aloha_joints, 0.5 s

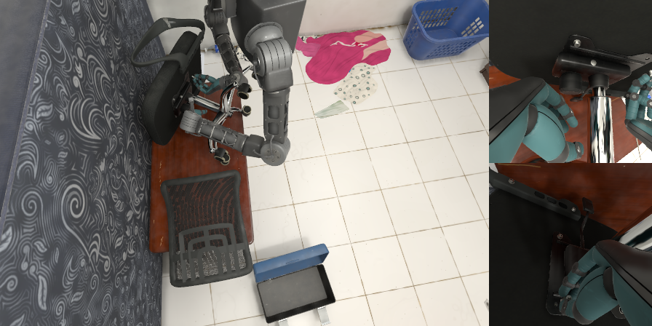R joints 9 17 -92 102 -56 -113 -48, 262 -84 683, 72 -66 21, 42 18 -89, 3, tips 15 36 124, 24 53 125, 7 55 125, -10 42 57. L joints 2 41 -35 115 64 -73 33, 287 93 667, -69 -38 -62, -73 42 55, 22, tips 15 -29 124, 21 -66 126, 4 -66 125, -12 -66 122. Torso joints 244. Base. Camera 322 795 1839, -12 -32 -94, -95 32 1
[0.038, 0.714, -0.618, 2.007, 1.118, -1.278, 0.572, 0.23, 0.015, -0.029, 0.124, 0.021, -0.066, 0.126, 0.004, -0.066, 0.125, -0.012, -0.066, 0.122, 0.149, 0.291, -1.597, 1.784, -0.974, -1.980, -0.844, 0.04, 0.015, 0.036, 0.124, 0.024, 0.053, 0.125, 0.007, 0.055, 0.125, -0.010, 0.042, 0.057, 0.244, 0.000, 0.000, 0.000]

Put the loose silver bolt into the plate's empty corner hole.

[0.038, 0.713, -0.618, 2.006, 1.118, -1.278, 0.572, 0.23, 0.015, -0.028, 0.124, 0.021, -0.066, 0.126, 0.004, -0.066, 0.124, -0.012, -0.066, 0.122, 0.119, 0.311, -1.550, 1.802, -0.994, -1.937, -0.886, 0.00, 0.016, 0.042, 0.122, 0.023, 0.050, 0.124, 0.006, 0.052, 0.124, -0.010, 0.041, 0.058, 0.244, 0.000, 0.000, 0.000]
